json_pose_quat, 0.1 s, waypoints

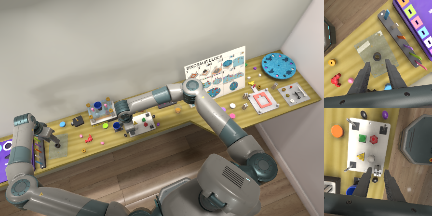R 556 155 924, 0 0 -100, -100 6 0, 34. L 671 586 935, 0 0 -100, 55 83 0, 42. Base. Camera 61 143 2041, 44 -16 -88, -40 -92 -3
{"right": {"position": [0.556, 0.155, 0.924], "rotation": [0.001, 0.685, -0.729, 0.001], "gripper": 0.034}, "left": {"position": [0.671, 0.586, 0.935], "rotation": [0.000, -0.289, -0.957, 0.001], "gripper": 0.042}, "base": [0.000, 0.000, 0.000]}

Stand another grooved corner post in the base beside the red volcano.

{"right": {"position": [0.549, 0.113, 0.961], "rotation": [0.001, 0.682, -0.732, 0.001]}, "left": {"position": [0.671, 0.587, 0.935], "rotation": [0.000, -0.289, -0.957, 0.000]}, "base": [0.000, 0.000, -0.001]}
